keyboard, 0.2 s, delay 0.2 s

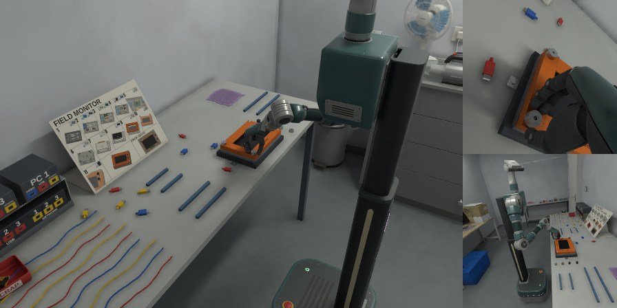R 75 846 1256, 0 100 1, -81 0 58, 25, tips 14 27 125, 24 66 126, 6 66 126, -10 41 57, -22 41 52. Base. Camera 1715, -1 57 82, 100 2 0

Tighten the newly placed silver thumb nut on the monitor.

> q23 ring 0 1 3
